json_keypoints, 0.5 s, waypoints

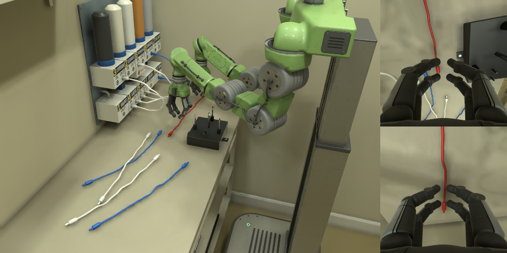R 497 -369 872, -1 -1 -100, 99 -13 0, 11, tips 18 -13 147, 18 13 146, -18 14 146, -18 -13 146. L 507 -61 909, -2 9 -100, -98 18 4, 12, tips 18 14 146, 18 -14 146, -18 -14 146, -18 14 146. Base. Camera 58 1202 1691, 25 -81 -54, -95 -31 1
{"right": {"points": [497.2, -368.1, 992.3, 481.3, -366.9, 872.3, 511.8, -371.0, 872.2], "thumb": [18.5, -13.5, 146.5], "index": [18.4, 13.3, 146.2], "middle": [-18.4, 13.6, 146.3], "ring": [-18.4, -13.3, 146.5]}, "left": {"points": [510.2, -72.2, 1028.9, 491.5, -58.5, 910.1, 523.3, -64.2, 908.8], "thumb": [18.1, 14.1, 146.3], "index": [18.4, -14.1, 146.0], "middle": [-18.4, -13.9, 146.2], "ring": [-18.4, 13.7, 146.4]}, "base": [0.0, 0.0, 0.000]}

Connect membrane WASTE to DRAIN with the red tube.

{"right": {"points": [498.0, -375.2, 984.9, 482.9, -372.6, 864.9, 513.2, -377.9, 864.9], "thumb": [18.4, -14.0, 146.3], "index": [18.4, 13.8, 146.4], "middle": [-18.4, 14.0, 146.3], "ring": [-18.4, -13.2, 146.5]}, "left": {"points": [530.8, -60.2, 984.8, 514.8, -59.8, 864.8, 546.8, -61.3, 864.9], "thumb": [18.1, 14.0, 146.2], "middle": [-18.4, -13.7, 146.2], "ring": [-18.4, 13.7, 146.3]}, "base": [0.1, 0.0, 0.000]}
